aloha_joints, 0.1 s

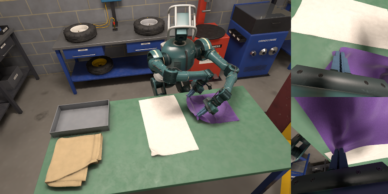R joints 105 6 -105 103 -68 105 17, 327 -60 885, -14 -51 -85, 97 -25 -1, 2. L joints 81 9 -78 64 -69 70 -55, 518 -101 886, -16 -64 -75, -97 24 0, 3. Torso joints 287. Base. Camera 1147 -696 1823, -69 24 -69, 37 93 -5
[1.418, 0.159, -1.364, 1.109, -1.211, 1.225, -0.967, 0.02, 1.838, 0.112, -1.830, 1.795, -1.184, 1.828, 0.296, 0.02, 0.287, 0.000, 0.000, 0.000]

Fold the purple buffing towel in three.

[1.365, 0.202, -1.309, 1.127, -1.159, 1.203, -1.027, 0.05, 1.893, 0.011, -1.911, 1.714, -1.102, 1.851, 0.257, 0.04, 0.287, 0.000, 0.000, 0.000]
